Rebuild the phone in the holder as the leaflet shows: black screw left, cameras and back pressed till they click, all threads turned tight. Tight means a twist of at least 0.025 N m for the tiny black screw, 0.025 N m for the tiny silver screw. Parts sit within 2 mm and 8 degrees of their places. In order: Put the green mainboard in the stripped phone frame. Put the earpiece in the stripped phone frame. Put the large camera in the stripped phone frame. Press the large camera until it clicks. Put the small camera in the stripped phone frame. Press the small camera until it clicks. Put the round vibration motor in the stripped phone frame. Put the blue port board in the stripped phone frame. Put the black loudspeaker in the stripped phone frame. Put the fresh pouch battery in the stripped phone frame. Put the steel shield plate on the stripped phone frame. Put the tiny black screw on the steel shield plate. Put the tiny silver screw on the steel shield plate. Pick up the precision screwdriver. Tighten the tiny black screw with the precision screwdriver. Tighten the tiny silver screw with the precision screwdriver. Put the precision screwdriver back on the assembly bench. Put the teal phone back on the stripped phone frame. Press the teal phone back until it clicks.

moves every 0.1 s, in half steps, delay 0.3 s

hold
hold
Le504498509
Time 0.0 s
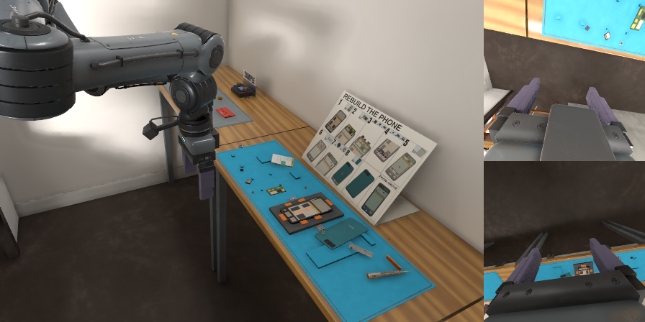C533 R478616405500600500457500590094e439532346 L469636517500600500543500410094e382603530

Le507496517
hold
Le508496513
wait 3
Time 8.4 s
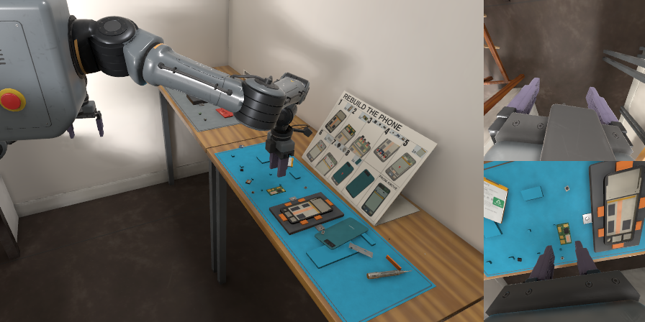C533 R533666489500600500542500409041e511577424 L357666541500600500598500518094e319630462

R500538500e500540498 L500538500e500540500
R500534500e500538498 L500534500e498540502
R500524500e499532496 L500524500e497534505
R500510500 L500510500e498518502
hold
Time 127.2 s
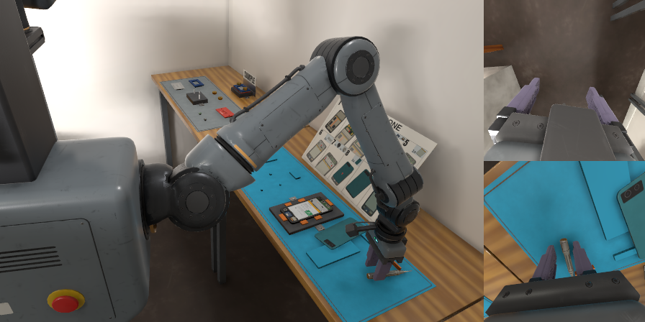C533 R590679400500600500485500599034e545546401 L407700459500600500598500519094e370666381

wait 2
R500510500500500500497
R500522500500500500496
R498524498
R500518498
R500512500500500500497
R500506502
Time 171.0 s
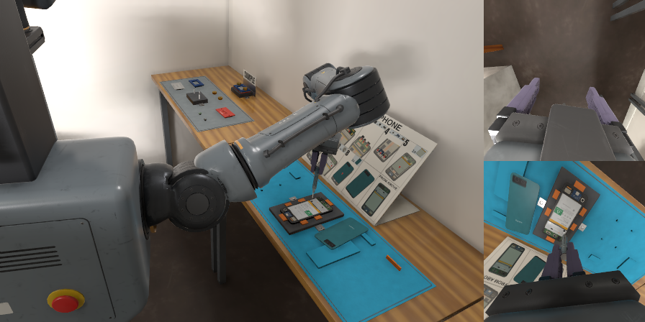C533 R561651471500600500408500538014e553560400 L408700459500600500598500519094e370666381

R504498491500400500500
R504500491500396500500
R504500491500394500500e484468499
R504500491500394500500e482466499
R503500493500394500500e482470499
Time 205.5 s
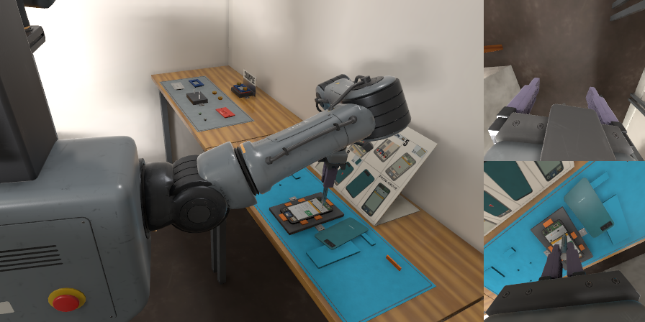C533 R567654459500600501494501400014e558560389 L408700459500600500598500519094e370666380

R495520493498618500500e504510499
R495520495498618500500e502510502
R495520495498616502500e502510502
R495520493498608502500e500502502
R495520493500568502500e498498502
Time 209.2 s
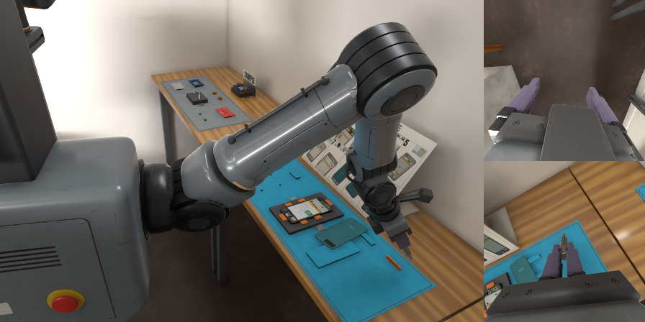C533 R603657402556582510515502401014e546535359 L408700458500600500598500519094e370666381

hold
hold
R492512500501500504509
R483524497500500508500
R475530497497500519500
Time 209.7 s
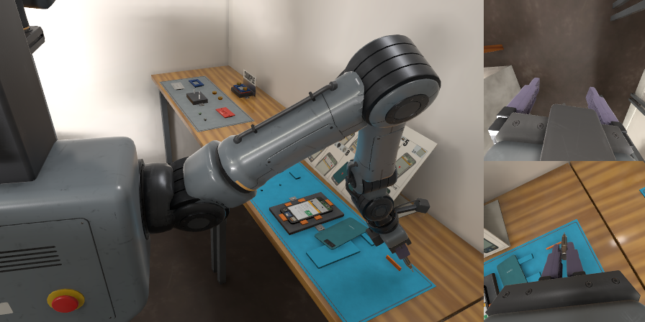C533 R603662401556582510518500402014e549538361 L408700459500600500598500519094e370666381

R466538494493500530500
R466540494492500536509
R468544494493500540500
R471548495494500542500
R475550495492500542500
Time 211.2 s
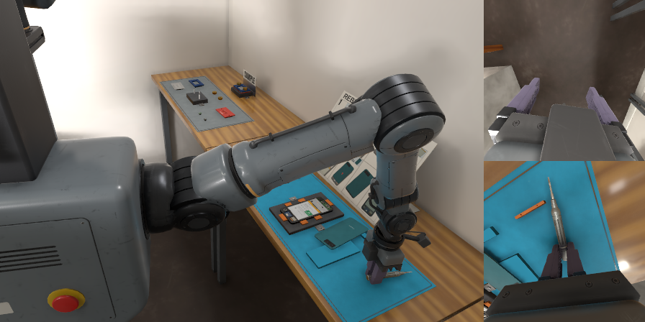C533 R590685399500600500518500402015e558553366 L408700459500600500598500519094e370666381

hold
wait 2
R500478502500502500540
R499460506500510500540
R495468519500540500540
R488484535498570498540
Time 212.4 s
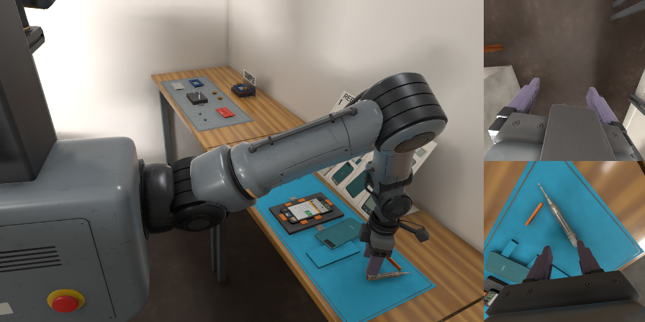C533 R588678406500600499472499404056e558552364 L407700459500600500598500519094e370666381

R488500547497588496500
R488500547499590494500
R488500545499588494500
R488500545499588494500
R486500545499588494500
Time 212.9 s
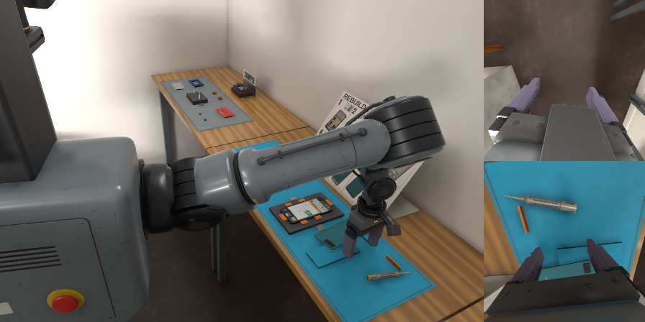C533 R585678418501600496409499458084e562561367 L407700459500600500598500519094e370666381

R488500545501588494500
R490502545500588492500
R489502541499580492500
R489504537499568494500
R493510526501548496500
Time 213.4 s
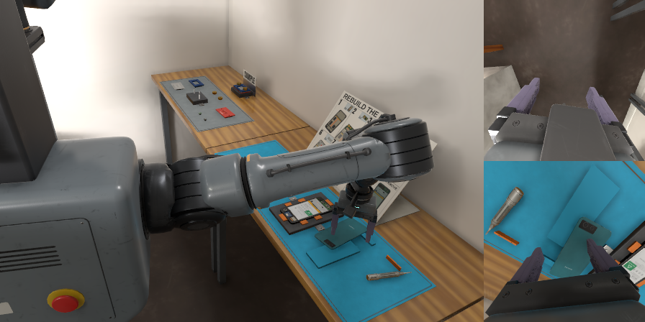C533 R581677431503600493409505541084e565572373 L407700459500600500598500519094e370666381

R496514513501526496500
R501510504500510498500
hold
R500500500500500500500
hold
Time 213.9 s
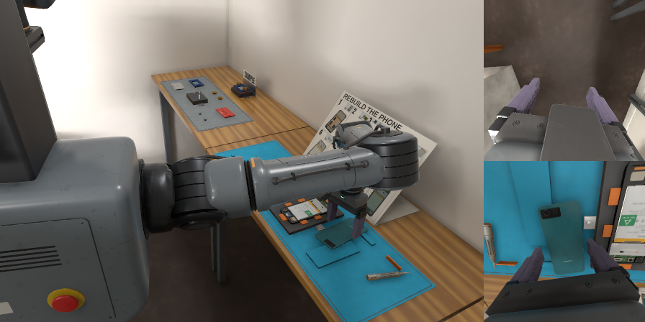C533 R579679439504600491444509583084e566581379 L407700459500600500598500519094e370666381

hold
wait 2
R500508500
R500516498
R500518498
R500514498
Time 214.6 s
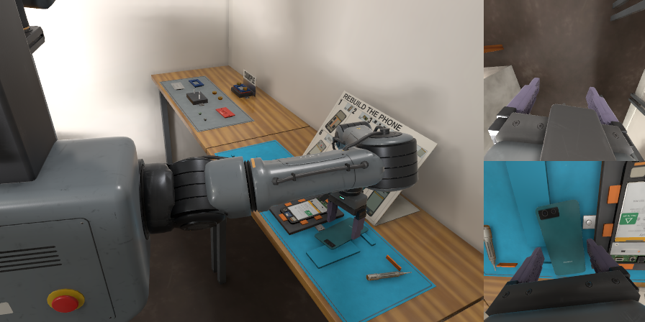C533 R579680439504600491445510583084e566581380 L408700459500600500598500519094e370666381

R500508500
R500504500
hold
hold
R500500500500500500497
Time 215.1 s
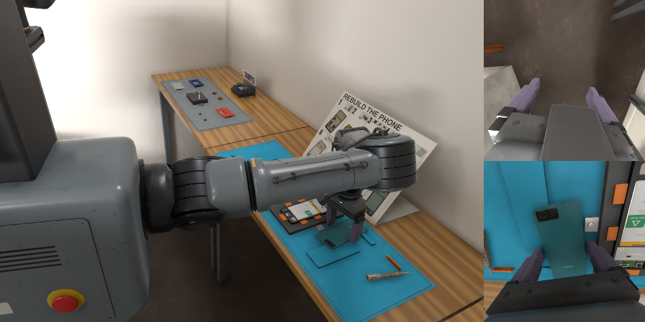C533 R579684439504600491445510583084e566582380 L408700459500600500598500519094e370666381

hold
hold
hold
R500500500500500500497
hold
R500500500500500500497
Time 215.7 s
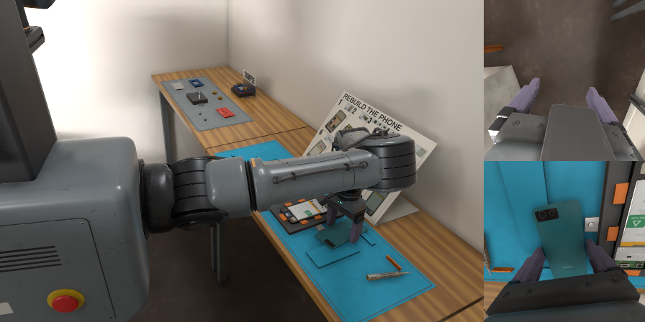C533 R579684439504600491445510583081e566582380 L408700459500600500598500519094e370666381

hold
R500500500500500500497
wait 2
R498480500500496502500
R496464503500488502500
R492466510499460504500
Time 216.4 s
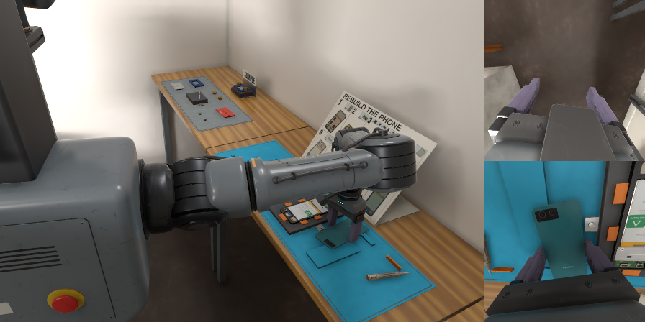C533 R579684439504600491445510583075e566582380 L408700459500600500598500519094e370666381

R481480518499432506500
R476490523500418508500
R476494523500414508500
R478496522499414506500
R477498520501416506500
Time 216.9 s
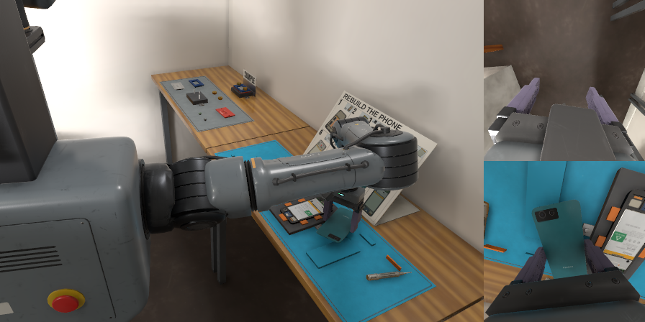C533 R576677442503600492418507557075e566580380 L408700459500600500598500519094e370666381

R475498521501414506500
R478498522501414506500
R478500522501414506500
R476500523501414504500
R476500523501414504500
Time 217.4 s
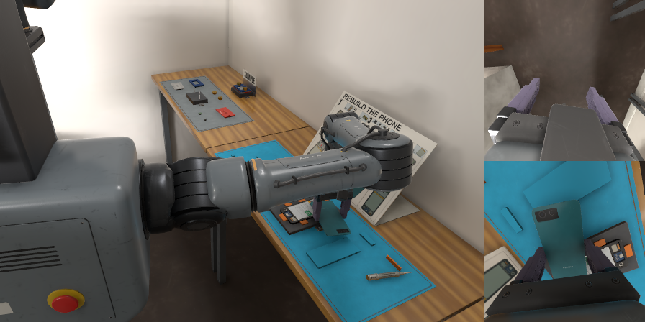C533 R569676448502600495403501478075e565583383 L408700459500600500598500519094e370666381

R478500522501414504500
R478500522503414504500
R477500520503414504500
R478502522503414504500
R478502522502416502500
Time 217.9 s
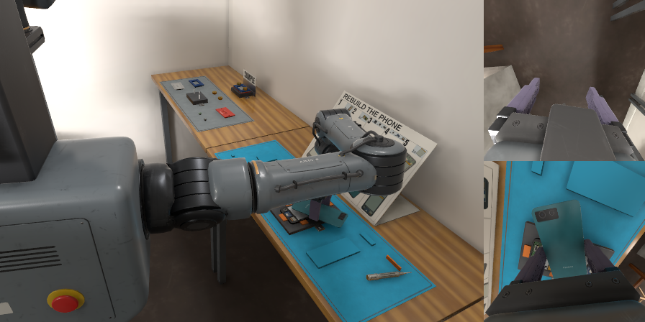C533 R563676454501600497451498413075e565588386 L407700459500600500598500519094e370666381

R479504520502422502500
R481506518502432502500
R488512510502454500500
R493518505500476500500
hold
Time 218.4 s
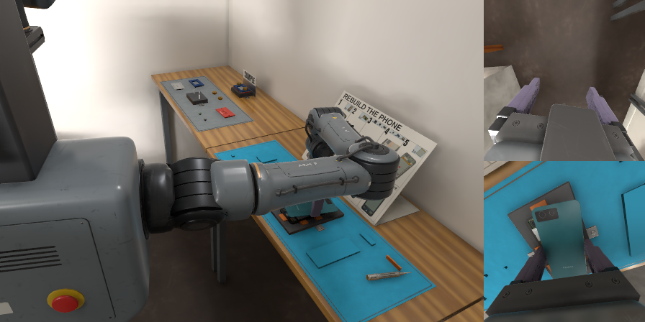C533 R557677460500600500527500404075e564593389 L407700459500600500598500519094e370666381

R500504500500498500500
hold
hold
hold
hold
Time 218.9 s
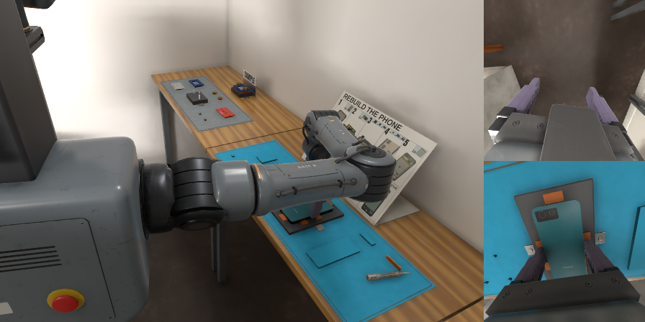C533 R555679461500600500543500410075e563596391 L407700459500600500598500519094e370666381

hold
hold
R500502502
hold
hold
R500500500
R500502500
hold
R500502500
hold
hold
R500502500500500500509
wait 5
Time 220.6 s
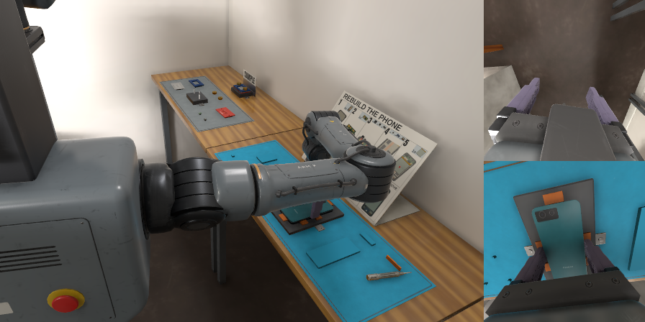C533 R556680461500600500543500410075e563596391 L408700459500600500598500519094e370666381

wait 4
R500496500
R500490500
R500488500500500500460
R500492500500500500460
R500496500500500500460
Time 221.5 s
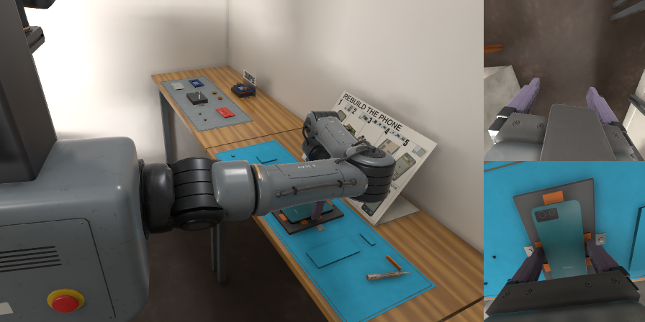C533 R556680461500600500543500410084e563596391 L407700459500600500598500519094e370666381

hold
R500500500500500500465
hold
hold
hold
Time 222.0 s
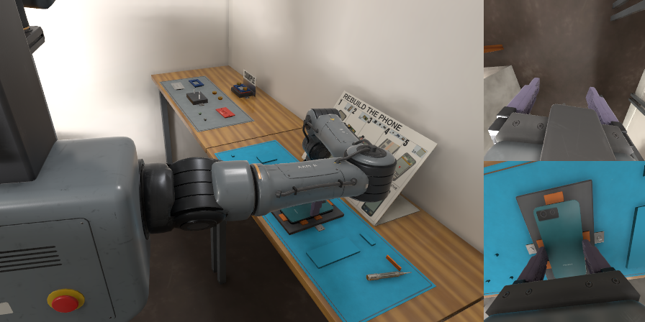C533 R556678461500600500543500410061e563596391 L407700459500600500598500519094e370666381

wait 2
R500504500
R500508500
R500512500
R500512500
R500514500
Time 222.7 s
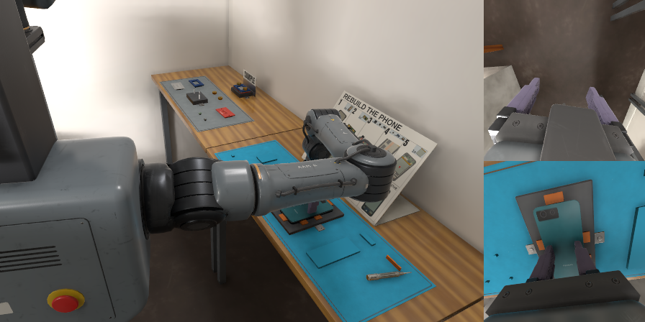C533 R556679461500600500543500410040e563596391 L408700459500600500598500519094e370666381

R500518500
R500522500
R498524500
hold
R498522498
hold
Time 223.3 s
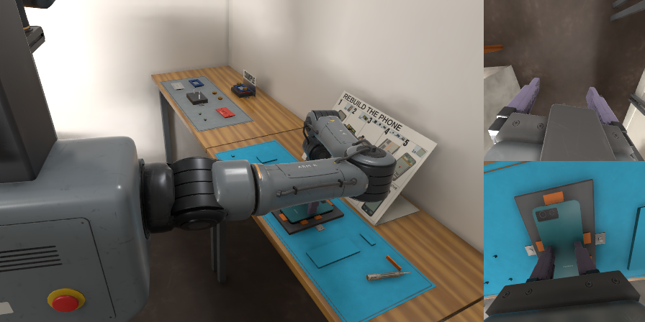C533 R556680461500600500543500410040e563596391 L408700459500600500598500519094e370666380

hold
R498518498 L498496498
R498510498e498490502 L498486498e498488502
R498494498e498474502 L498474498e500472500
R498474500e500462500 L498462500e500460500
R500454500e500456500 L500452500e500458502
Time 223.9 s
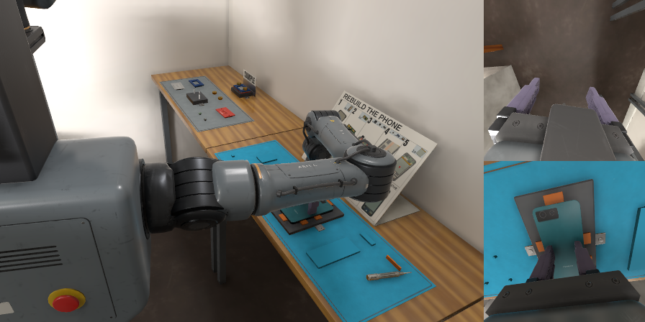C533 R556680461500600500543500410040e563596391 L408700459500600500598500519094e370666381

R502448502e502456498 L500450500e498458502
R500452502e500458498 L500454500e498458502
R500458500e500458500 L500460500e500458500
R500462500e500460500 L500462500e502460500
R500462500e500460500 L500462500e500460498
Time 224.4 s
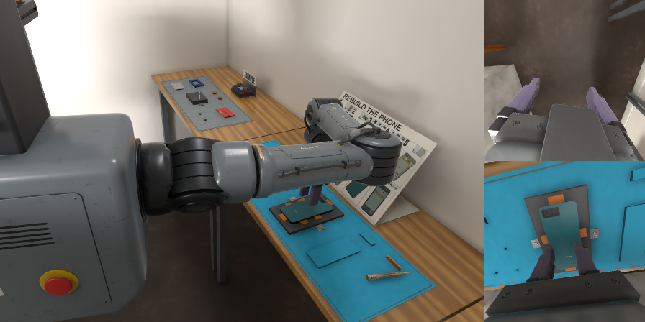C533 R556670461500600500543500410040e563586391 L408688459500600500598500519094e370656381

R500462500e500460500 L500462500e500460498
R500460500e500460500 L500460500e500460500
R500462500e500462500 L500462498e500462500
R500462500e500462500 L500462500e500462500
R500462500e500462500 L500462500e500462500
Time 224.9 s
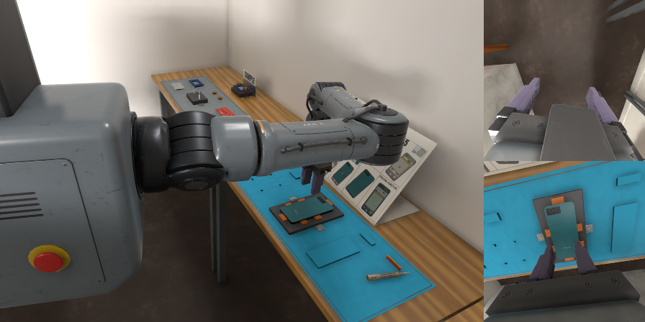C533 R556659461500600500543500410040e563575391 L407676459500600500598500519094e370645381

R500464500e500462500 L500466500e502462498
R500474500e500464500 L500474500e503462495
R500488500e500478500 L500488500e501476496
hold
hold
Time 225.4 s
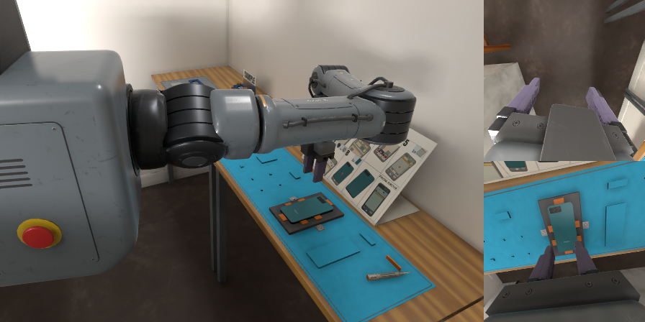C533 R556648461500600500543500410040e563564391 L407666459500600500598500519094e370634381

hold
R500498500
R498500500500500500540
R489500494500500500540
R473500487500500500540
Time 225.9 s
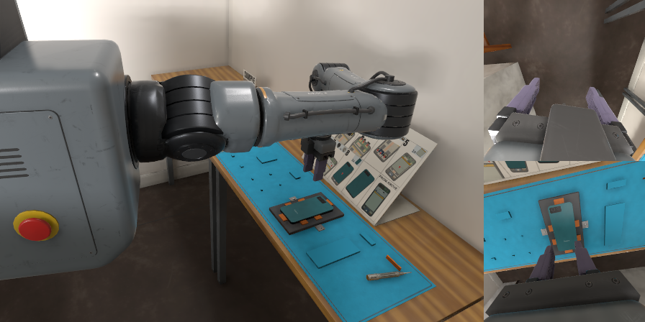C533 R556647461500600500543500410040e563561391 L407666459500600500598500519094e370631381

R458500479500500500540
R444500474500500500540
R444500474500500500529
R453500476
R471498485
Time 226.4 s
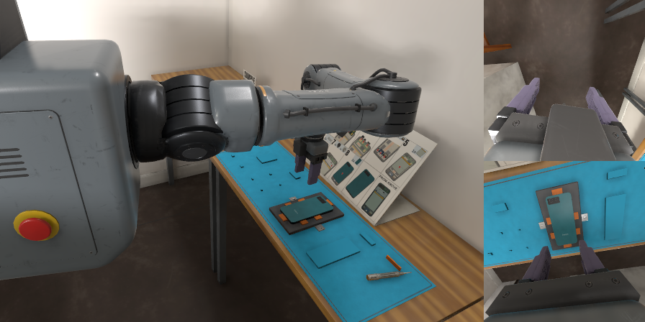C533 R548647458500600500543500410063e564560390 L407665459500600500598500519094e370631381

hold
R498500500
R500500500
hold
hold
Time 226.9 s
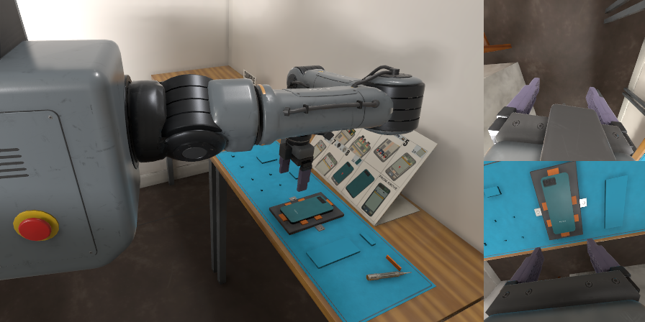C533 R540647454500600500543500410085e564557389 L407665459500600500598500519094e370631381

hold
hold
hold
hold
hold
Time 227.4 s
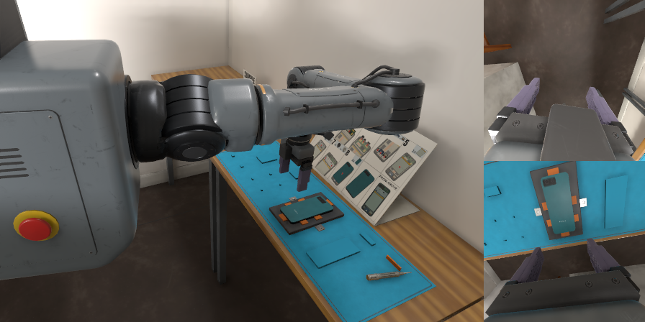C533 R540647454500600500543500410085e564557389 L407665459500600500598500519094e370631381

hold
hold
hold
hold
hold
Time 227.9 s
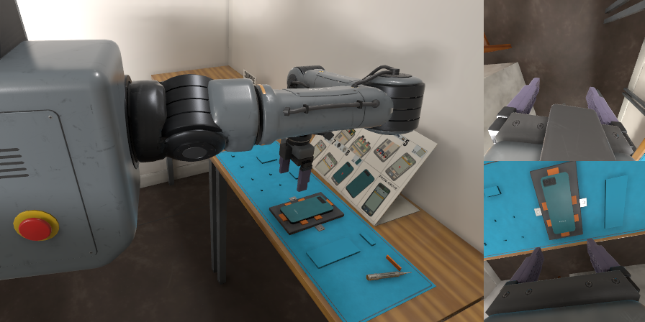C533 R540647454500600500543500410085e564557389 L407665459500600500598500519094e370631381

done
